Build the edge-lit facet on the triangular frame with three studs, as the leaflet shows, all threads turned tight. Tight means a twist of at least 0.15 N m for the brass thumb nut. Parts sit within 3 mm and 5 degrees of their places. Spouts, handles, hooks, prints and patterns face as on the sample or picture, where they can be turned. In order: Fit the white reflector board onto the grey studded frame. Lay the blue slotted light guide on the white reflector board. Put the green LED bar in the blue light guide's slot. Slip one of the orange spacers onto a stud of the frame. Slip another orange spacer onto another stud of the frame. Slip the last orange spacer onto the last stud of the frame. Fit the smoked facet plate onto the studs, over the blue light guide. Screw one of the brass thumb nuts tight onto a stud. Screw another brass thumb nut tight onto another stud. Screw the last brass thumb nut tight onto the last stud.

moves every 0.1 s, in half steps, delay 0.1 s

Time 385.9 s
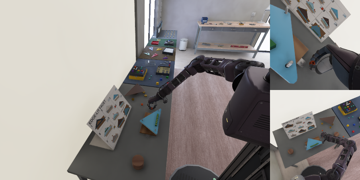C536 R530682441500600500402500519009t513527604i520549605m505548605r492534552l482533547e604596447

R501410502
R501414489r500500498l500500498
R501422467500496500500e500454506
R500444439500492500500
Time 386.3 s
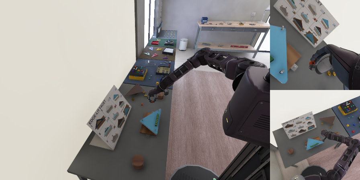C536 R530664440500600500402500519009t513527604i520548605m505548605r492534550l483533545e609585451

R499474411500488500500r499501499l500501499
R499496395499486498500
R498502388499484498500
R498502388498486501500
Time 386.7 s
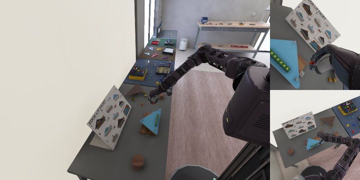C536 R529657423500600501401500512009t513527604i520548605m505548605r492534548l482534544e608583451

R498504388498486501500r500501499l500501499e422522478
R499502389498486501500
R499502389500484500500
R500512399499486498500
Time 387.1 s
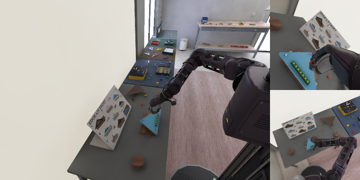C536 R529657400500600500400500501009t513527604i520548605m505548605r492535547l482535543e598587448

R500532418499490498500
R501540446498494501500e436536460
R500538476498496501500e455526470
R502526496
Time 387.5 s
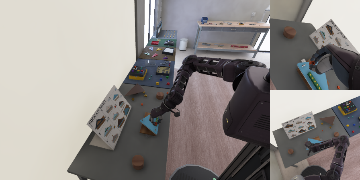C536 R528661383500600500400500494009t513527604i520548605m505548605r492535547l482535543e587594442

R503516503500500500500
Rt499512496r500501500
hold
hold
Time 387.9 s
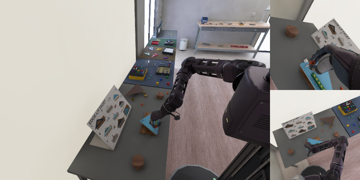C536 R528665382500600500400500493009t513527604i520548605m505548605r492535547l482535543e586596441

hold
hold
hold
R501504502
R501506502
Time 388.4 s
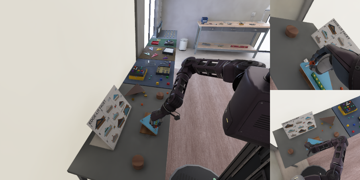C536 R528665382500600500400500493009t512527604i520548605m505548605r492536547l482535543e586596441

R501510502
R501512502
R501512502
R501512502
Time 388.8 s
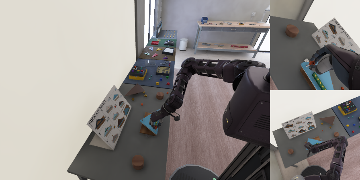C536 R528666382500600500400500493009t512527604i520548605m505548605r492536547l482535543e586597441

R501514502
R501514502
R501514502
R501514502
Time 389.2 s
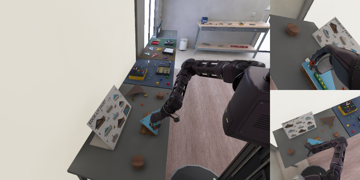C536 R528669381500600500400500493009t512527604i520548605m505548605r492536547l482535543e586599440

R501514502
R501512502
R501512502
R503512503
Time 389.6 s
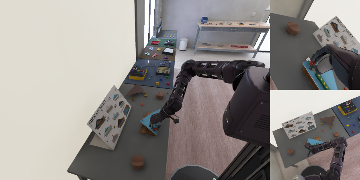C536 R528671381500600500400500493009t512527604i520548605m505548605r492536547l482535543e586600440

R503512503
R501512502
R501510502
hold
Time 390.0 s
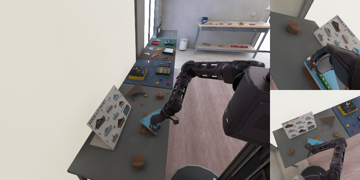C536 R528673381500600500400500493009t512527604i520548605m505548605r492536547l482535543e586602439

hold
hold
Rt500506498i499496499m500496498
R501500502t499500500i500499500m500499500
Rt500498500i500502500m500502500
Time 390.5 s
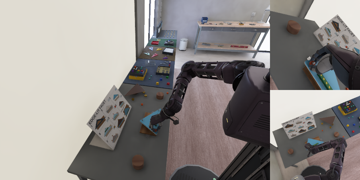C536 R528673381500600500400500493009t512526604i520548605m505548605r492536547l482535543e586602439

R501498502t500496500i500504500m500504500
R501490502t500491500i501512500m500514500r500500501l500500501
R503476503t500490500i500512499m500514499r500499504l500500503
R503458503t500496501i499508500m500509500r500499503l501498503e473472497
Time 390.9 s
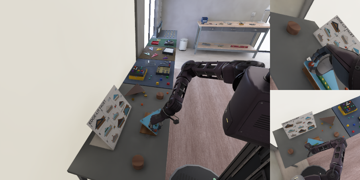C536 R528671381500600500400500493024t512520604i521556605m505557606r492536548l482535543e586601439

R501446502m500502500r500499505l501498505
R500454503
R501470504r500500503l500499503
R503486503
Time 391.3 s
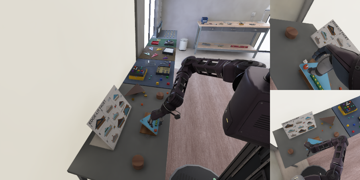C536 R528662381500600500400500493032t512517605i520561605m505562605r492535553l482533549e586595441

R501496502r500500501l500500501
hold
Rr500499501
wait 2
R499502517500502500500
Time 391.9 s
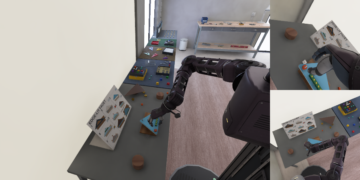C536 R528660381500600500400500493031t512517605i520561605m505561605r492534555l482533550e586594442

R495502534500506500500
R487502562500512500500
R483502584500516500500
R479502601500520500500e511480509
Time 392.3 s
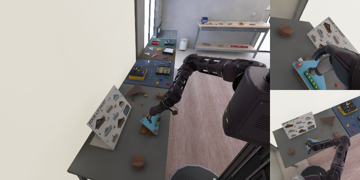C536 R526660390500600500400500499031t512517605i520561605m505561605r492534555l482533550e589593443

R479502606500520500500e507476508
R479504606500520500500e505480506
R477502605501520502500e501482504
R479502606501522502500
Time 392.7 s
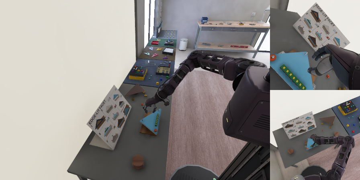C536 R522661411500600500401500513031t512517605i520561605m505561605r492534555l482533550e595588447

R477502605500522500500
R477502608500520500500
R477502605500520500500
R477504605500520500500
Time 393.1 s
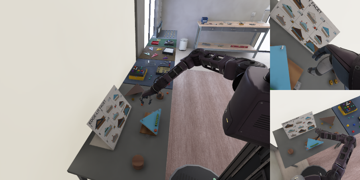C536 R517660432500600500404500527031t512517605i520561605m505561605r492534555l482533550e598586448

R478508602500520500500
R479526595501518502500e461504486
R483546581501516502500
R489564555500512500500
